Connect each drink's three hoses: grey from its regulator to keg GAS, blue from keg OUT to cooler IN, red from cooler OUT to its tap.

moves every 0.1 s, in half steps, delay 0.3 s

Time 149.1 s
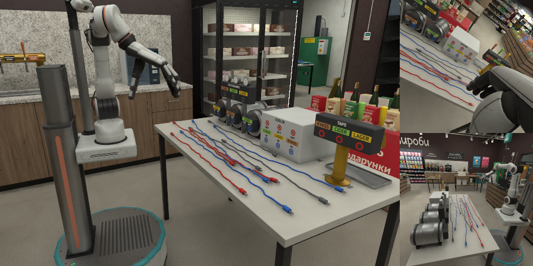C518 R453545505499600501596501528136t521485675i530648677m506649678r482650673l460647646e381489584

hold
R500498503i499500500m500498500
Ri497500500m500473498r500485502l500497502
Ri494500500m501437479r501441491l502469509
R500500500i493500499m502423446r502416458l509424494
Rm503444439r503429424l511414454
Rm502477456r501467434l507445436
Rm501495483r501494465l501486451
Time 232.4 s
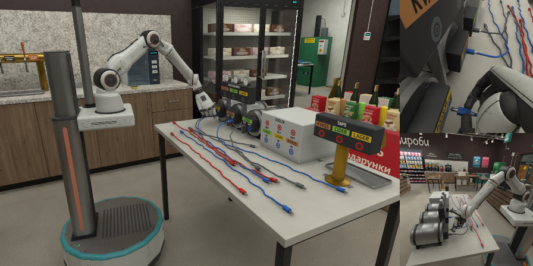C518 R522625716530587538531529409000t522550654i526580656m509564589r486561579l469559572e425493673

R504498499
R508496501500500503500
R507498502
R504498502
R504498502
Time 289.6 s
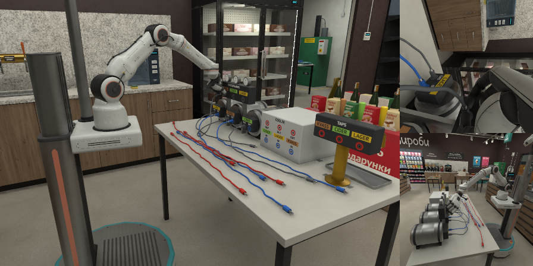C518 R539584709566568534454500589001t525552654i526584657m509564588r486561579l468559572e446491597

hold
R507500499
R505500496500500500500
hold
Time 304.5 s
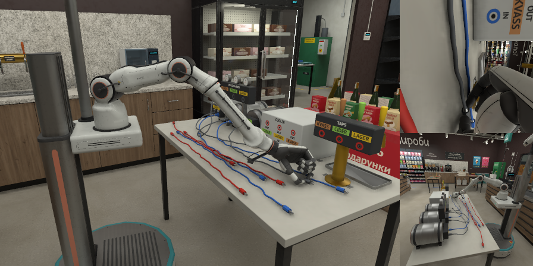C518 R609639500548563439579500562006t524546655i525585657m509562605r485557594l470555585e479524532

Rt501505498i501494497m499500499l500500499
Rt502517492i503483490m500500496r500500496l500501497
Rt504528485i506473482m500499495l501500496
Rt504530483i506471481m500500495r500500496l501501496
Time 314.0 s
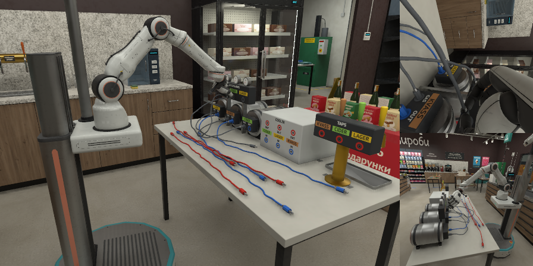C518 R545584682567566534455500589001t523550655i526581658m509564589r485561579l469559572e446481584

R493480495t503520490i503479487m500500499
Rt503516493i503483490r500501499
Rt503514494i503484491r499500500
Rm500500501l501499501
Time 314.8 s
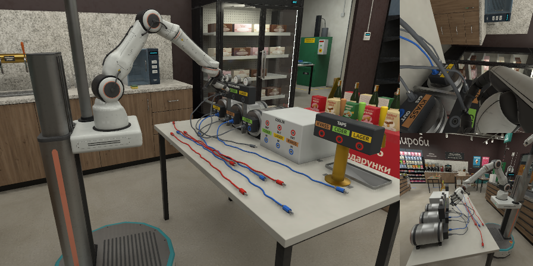C518 R541576680571563532459500591001t523550654i530581658m509565587r485562578l468560571e440476581

R506518498500502497500
R513538502
R521540509500502500500t504515493i500483489m500499501r500500501
R522524510502502499500t504514494i499484491
R512510505502502499500t505517492i500481488
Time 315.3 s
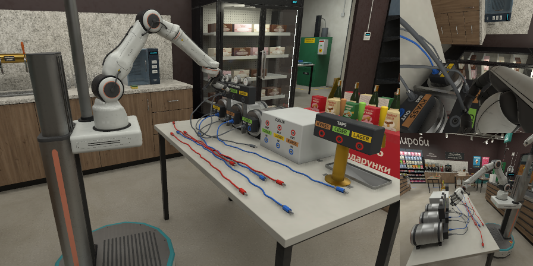C518 R542579680571563531460500592001t523550654i529581658m509565588r485562578l468560572e442478583

Rt505520490i502479486
Rt504517492i503483490m500501499r500500499
Rt503515493i502485491
hold
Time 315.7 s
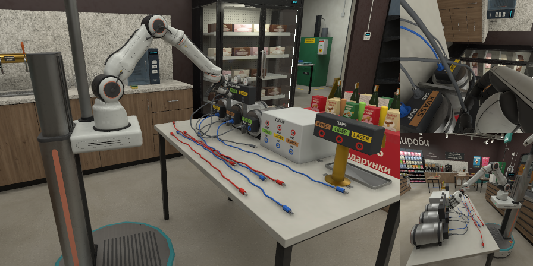C518 R546584682572562530461500592001t524549655i526581658m509564589r485561579l468559572e445481585

R500496497500498500500m500500501
R500496497500492500500
R500498497500488503500
R502500499t503518491i503482489
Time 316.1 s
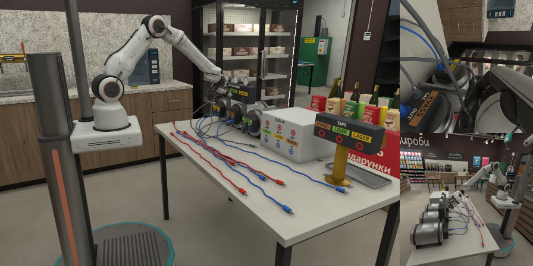C518 R546584682572562531461500592002t524549655i526581658m509565588r485561579l468559572e445481585

R504498502t503521489i504480487
R504498505
R504498505t503517492i503484491m500500499r500501499
R506498500t503515493i503485492
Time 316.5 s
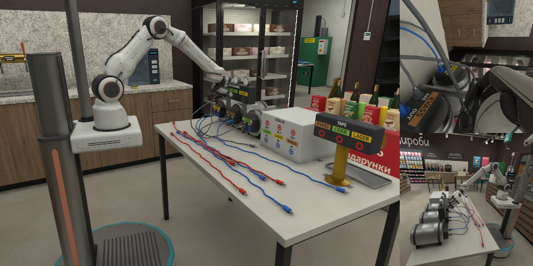C518 R547584683569563534456500590002t524549655i526581658m509565589r485561579l468559572e447483585

R504496499t503517492i504484491
R504498499t503520490i504481489r500499500
Rt502517492i502484490
Rt503519490i501481488m500500501
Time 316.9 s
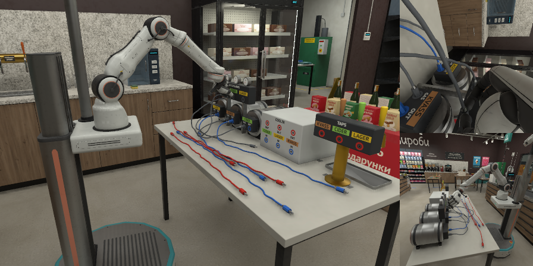C518 R548584683569563534456500590002t524549655i526581658m509565588r486562579l468559572e448483585

Rt504522488i505478486
Rt504525486i505476484
Rt505530483i506472481
R502498499t505531482i507471480
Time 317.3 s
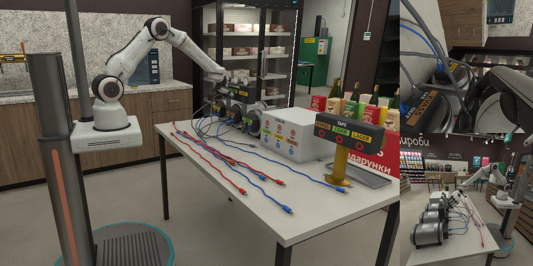C518 R548584684569563534456500590002t524549655i526581658m509564588r486561579l468559572e448484585

R503498500
R508496503
R512496505
R516496507
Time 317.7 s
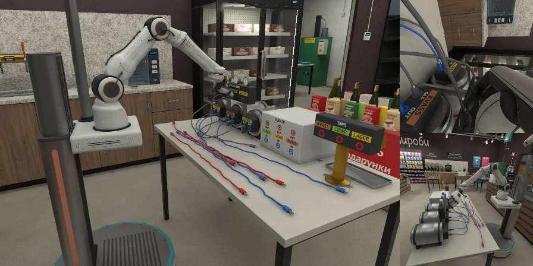C518 R548584684569563534456500590002t524549655i526580658m509565589r486561579l468559572e448484585

R514496507502502499500
R515494508
R519494510500502500500
R518496508500502500500
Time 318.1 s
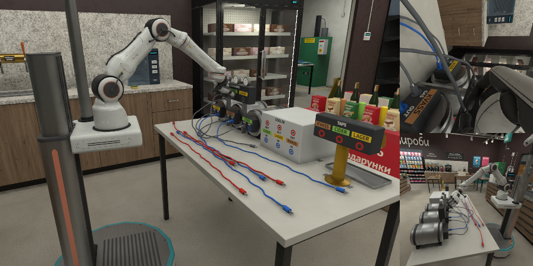C518 R550584684569563534456500590002t525549655i526580657m509565589r486561579l468559572e449485586

hold
R504506499
R500506497
hold
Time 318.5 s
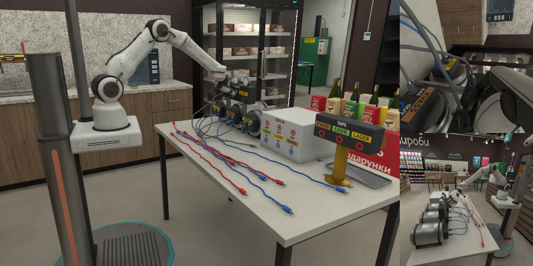C518 R551582686570563533457500590001t525550655i526579656m509565589r486561579l468559572e449486587

R500510497t508527485
R503510492500500500500t506521489i506475484
hold
Rt501498505i499503503m500497517r500496515l502496513
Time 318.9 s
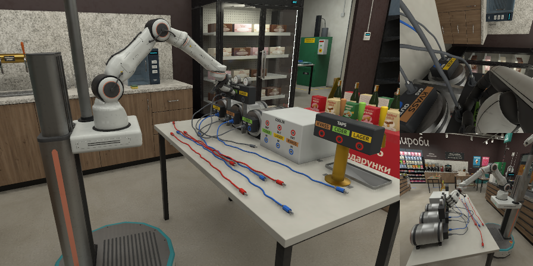C518 R551582686570563534457500590000t523560650i527575654m509564589r486561579l468559572e449485587

R503510492t501499504
Rt502492504i499506502m500499509r500498508l501498507
Rt503483504i499508500m499501503r500500503l500500503
Rt504477505i499509499
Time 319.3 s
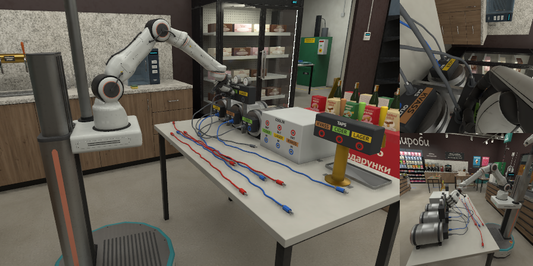C518 R551582686570563534457500590000t522561651i526576656m509561598r486558587l470556578e449485586

Rt505477505
Rm500500501
Rt500501500
R493496495t498507499
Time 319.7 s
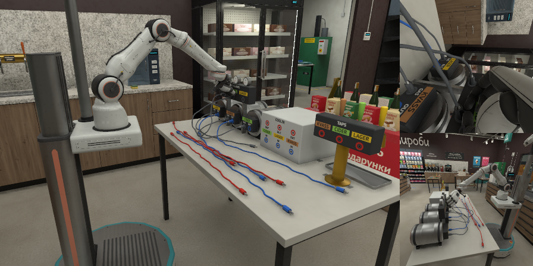C518 R552583686570563533457500590008t524545655i525586657m509562605r486557593l470555584e450486586

R484502490
R471506485t499505499i500497500
R465510480t500504500i501495500
R467510481t500503500
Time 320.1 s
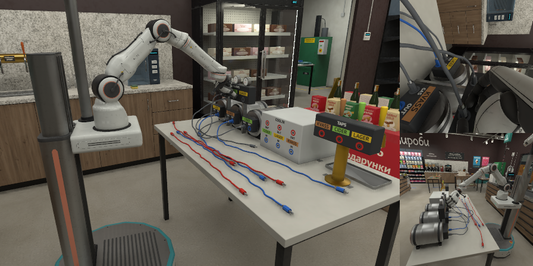C518 R551584685570563534457500590011t525542655i525588657m509562605r486557594l470555585e449485586

R480508489t500503500i501495500
R493502495t500503500i500495500
Rt500504500i500495500
Rt500504500i500495500
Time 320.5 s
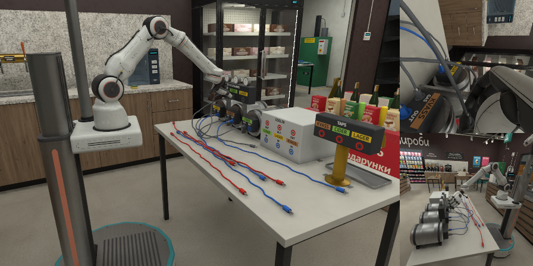C518 R544586682570563534457500590005t525547655i526584657m509562605r486557594l470555585e446482585

R499494498t500504500i501495500
R499492498t500504500i501495500
R499492498t500505499i501494499
R500494497t499501499i500494498
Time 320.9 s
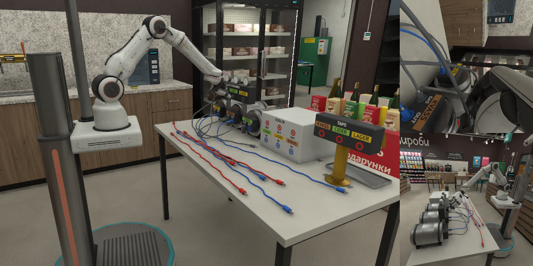C518 R544586682570563534457500590000t525551655i526579657m509562605r486557594l470555585e446482585

R506494500t501512494i502488493m500500498r500500498l501500498
R511496501t502523487i504478485m500500495r500500496l501501496
R514496504t504532481i507472479r500500496
R518496506i506472480m500500495r500500496l501501496
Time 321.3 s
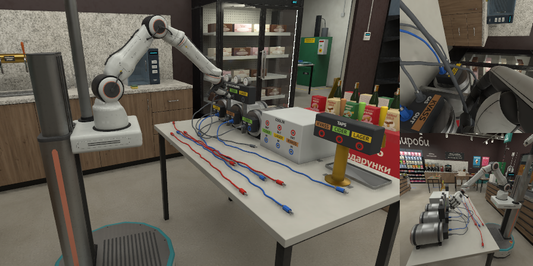C518 R544586682570563534457500590000t525551656i526576658m509562605r486557594l470555585e446482585

R521496506t502529485i505474483m500500496r500500496l501501496
R524494506m500500496r500501496
R526494506t502529485m500500496r500501496l500501497
R531494508i505473483m500500496r500501496l500501497
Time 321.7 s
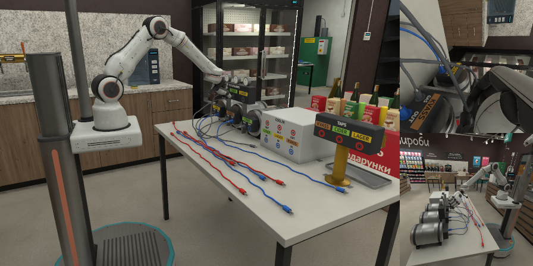C518 R546586683570563534456500590000t527553653i527575654m509562599r486557589l470556580e447483585

R529492509m500500496r500501496l500501497
R523492509m500500496r500501497l500501497
R518488508i505474484m500501497r499501497
R518488508m500501497r499502498l500501498
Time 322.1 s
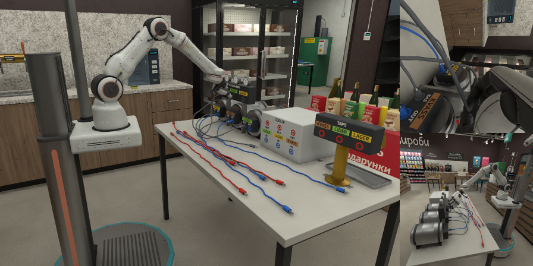C518 R547586684570563534456500590000t527553652i527575654m509562594r486558583l470558575e448484586

R512490505m500502498
R504490499r500502499
R499490496r500502499
R495490494
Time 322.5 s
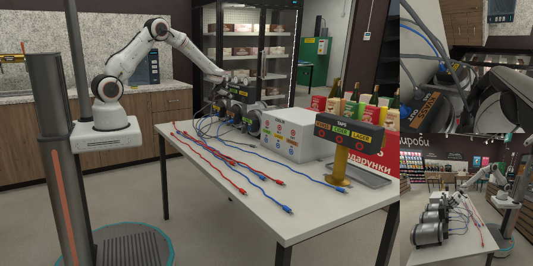C518 R547586684570563534457500590000t527553652i527574654m509563590r486559580l469559573e448484586

R496492495t503530484
Ri506473482
hold
hold
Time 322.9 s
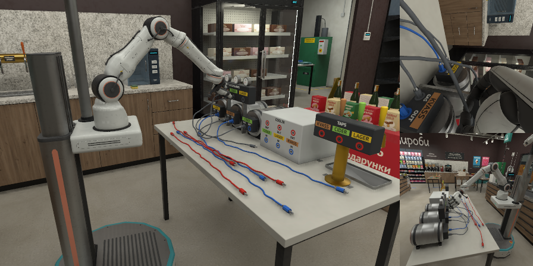C518 R546586683570563534457500590000t526553653i527575655m509564589r486561579l469559572e447483585

Rt502527485i505476484m500500501r500500501l500500501
Rt500515493i502489493m500497505r500497504l501499502
Rt498500499i499505499m500498513r500498507l501497506
Rt498494501i498511501m500499509r500498508l501497510
Rt499493501i499511501m500500505r500499506l501498509
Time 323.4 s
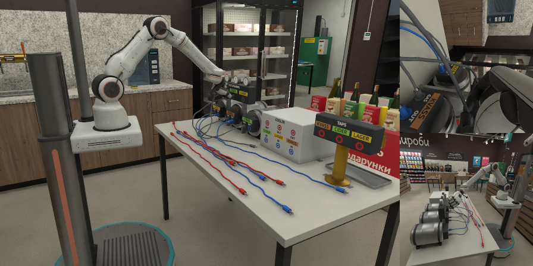C518 R546586683570563534457500590000t526553654i527575656m509564589r486561580l469559572e447483585

Rt499493502m500500503
Rt500497501i500502501r500500503
Rt500500501i500499500m500500503r500500503l500500501
R492486494500502500500t500496500i499504500m500500503r500500503
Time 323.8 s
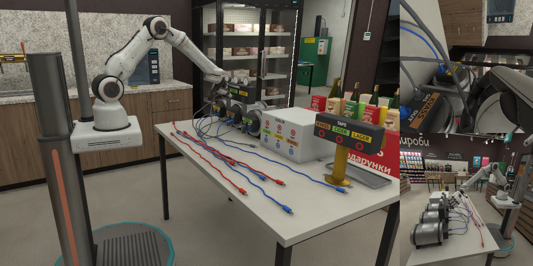C518 R546585683570563534457500590005t524548654i525586656m509562600r486558589l470556583e447483585

R485462489500506500500m499500503r500500502
R488452474503512495500r500499502
R500468448506520492500t500498500i500502500
R512488429511526491500
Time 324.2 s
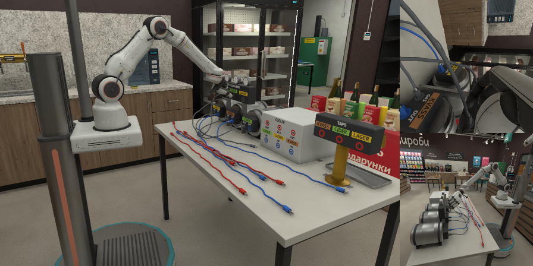C518 R545584682570563533458500591009t524544655i525589657m509561604r486558592l469556584e444480584

R520498425511528488500
R523504425510528487500
R526508423510530487500
R529512414511534488500
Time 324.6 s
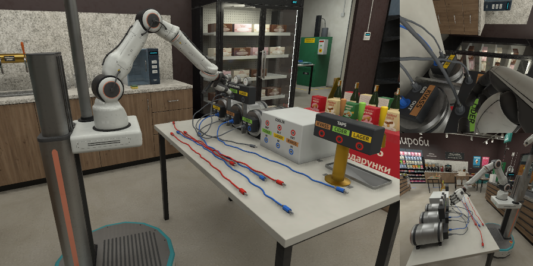C518 R547577671578557525472496596014t524541655i525592657m508561605r486557594l470556584e439474579

R532520409508536491500
R532530409505538493500
R532540412503540497500
R532546414501540502500
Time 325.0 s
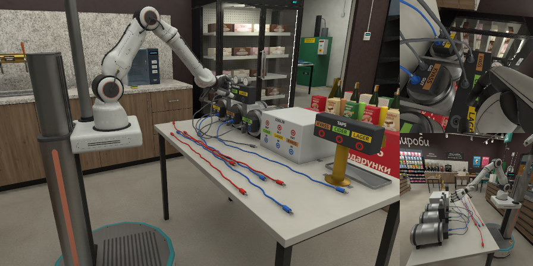C518 R553579653587549510494489599014t524541655i525592657m508561605r486557594l470556584e439473576

R530552419500540506500
R530554424499538508500
R530560427498538513500
R529562430496536514500
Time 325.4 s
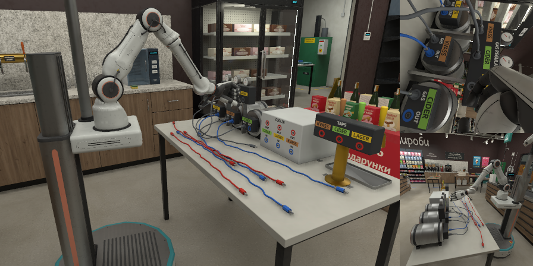C518 R560588633586549487522487597014t524541655i525592657m508561605r486557594l470556584e444476577

R529564433496536514500
R529564433496536514500
R527570437496534514500
R524578445498532513500
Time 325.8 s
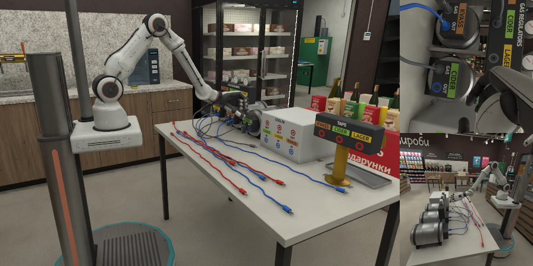C518 R566602617574557464548492587014t524541655i525592657m508561605r486557594l470556584e450483580

R515576466498524507500
R507562486498514501500
R500538497
hold
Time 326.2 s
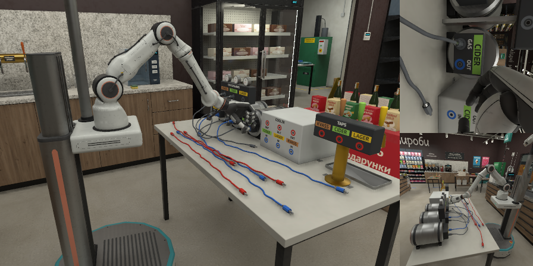C518 R571619603557563447569499573014t524541655i525592657m508561605r486557594l470556584e459493583

R497500500500500500500
hold
hold
R500518500500494500500
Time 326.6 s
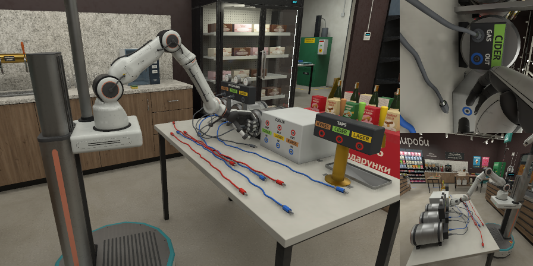C518 R571625602555562444571500570014t524541655i525592657m508561605r486557594l470556584e461497585

R500538500501488502500t500498500i499501500
R502552499501488502500
R502554499503488500500
R499542498
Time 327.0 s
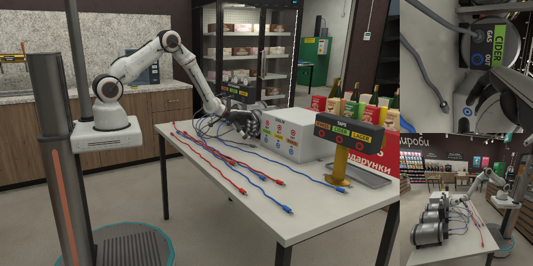C518 R571628603556563446570501572014t524541655i525592657m508561605r486557594l470556584e463499585

R499528498
R499512498
hold
Rt501500500
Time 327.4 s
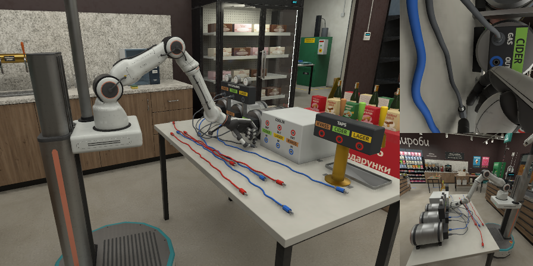C518 R572639603559564450565500576016t524539655i524593657m508561605r486557594l470556584e466506585

Rt501504500i500497500
Rt502506500i501495500
Ri501495500
Rt501503500i501494499
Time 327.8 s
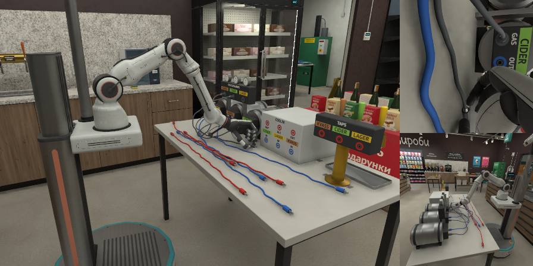C518 R572640603559564450565500576016t523540654i524593657m508561605r486557594l470556584e467506585

Ri500494499
hold
Rt501502500i501495500
Rt501503500i501495500
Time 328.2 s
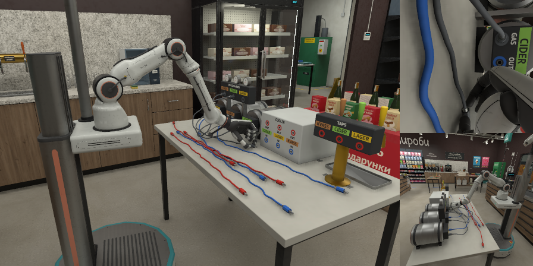C518 R572639603559564450565500576008t524545654i525588657m508561605r486557594l470556584e467506585

Ri501495500
Rt500504501i500495500
Ri500495500
Rt501504498i501495497r500500499
R497504497t502515492i503484491m500501497r500501496l501500497
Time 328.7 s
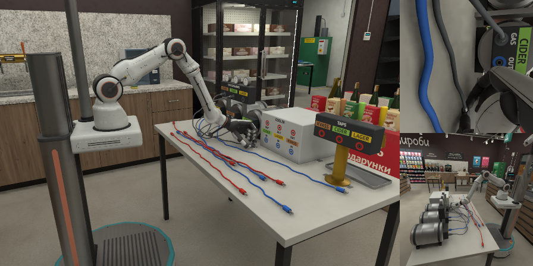C518 R572639603559564450565500576003t524548655i526583657m508561605r486557594l470556584e467506585

Rt504525485i505475483m501500495r500500496
Rt504527485i506473483r500500496l501501496
Rt504528485i506472482m500500495r500500496l501501496
Rm500500496r500500496
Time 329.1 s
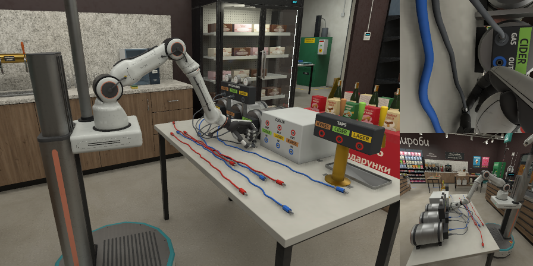C518 R572639603559564450565500576001t524550654i526582656m509562602r486557591l470556582e467506585

Rm500500496r500501496l500501497
Rt504528484m500500496r499501496l500501497
R496500495
R496478495498496501500m500500496r499501496l500501497
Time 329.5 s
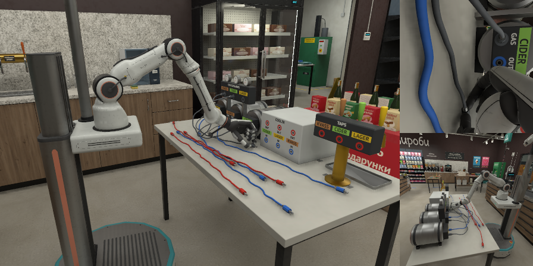C518 R572639603559564450565500576000t524550654i526582657m509561596r486557586l470557578e467506585

R494452500500492500500
R490424513500482500500t504525486i505474484m500501497r500501497l500501497
R479416528500474500500t504523488i505477486m500502498r500502498
R473418539500468500500t503520490i504479488m500502498r500502498l500501498
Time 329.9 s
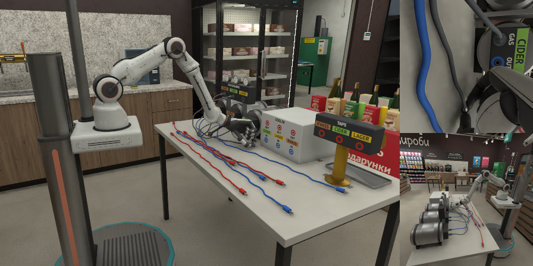C518 R572635603560564452562500578000t524550654i526582657m509561592r486558582l469559574e465502583

R469428547500464500500t503523488i504477486
R469432550500464500500t504526486i506475484m500501499r499502499
R468434551501464502500t504528483i506472481
R469432553501462502500
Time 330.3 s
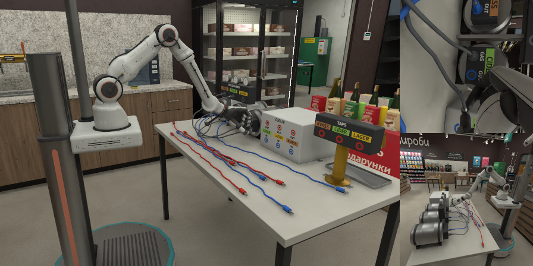C518 R568620611569563464546500589001t524550654i526582657m509564589r486560579l469560572e459491579

R471432552501462502500
R469432550501464502500
R469434550501464502500
R470434554503462503500
